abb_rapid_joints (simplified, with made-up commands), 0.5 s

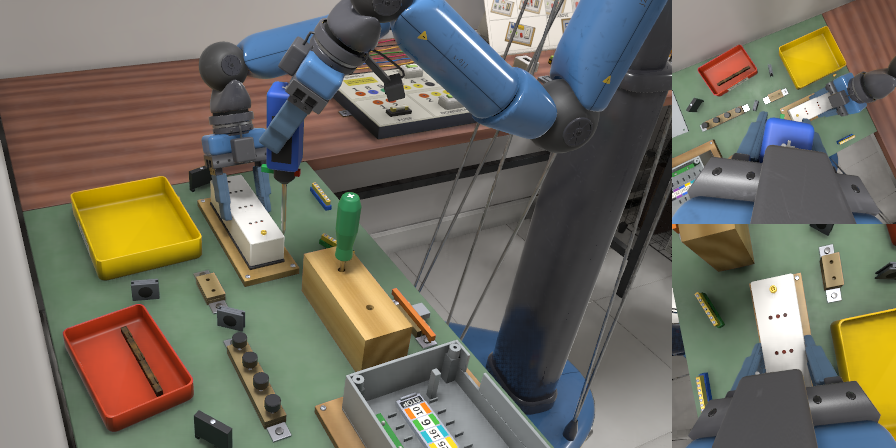R joints -14 23 61 26 -82 -87, 538 -5 58, -6 43 -90, 99 14 0, 55. L joints -5 6 122 11 -100 -18, 527 138 271, 45 -22 -87, -45 -89 0, 46. Torso joints 787. Base. Camera 738 907 684, -30 -76 -57, -95 31 8
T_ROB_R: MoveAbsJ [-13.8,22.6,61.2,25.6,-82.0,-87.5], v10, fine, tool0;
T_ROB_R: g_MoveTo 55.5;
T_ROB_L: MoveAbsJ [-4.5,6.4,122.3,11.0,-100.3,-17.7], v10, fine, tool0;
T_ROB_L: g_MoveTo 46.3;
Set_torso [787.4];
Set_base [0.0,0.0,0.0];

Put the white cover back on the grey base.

T_ROB_R: MoveAbsJ [-13.6,22.7,60.1,26.2,-81.3,-88.1], v10, fine, tool0;
T_ROB_R: g_MoveTo 72.5;
T_ROB_L: MoveAbsJ [-4.5,6.3,122.5,11.0,-100.5,-17.7], v10, fine, tool0;
T_ROB_L: g_MoveTo 36.5;
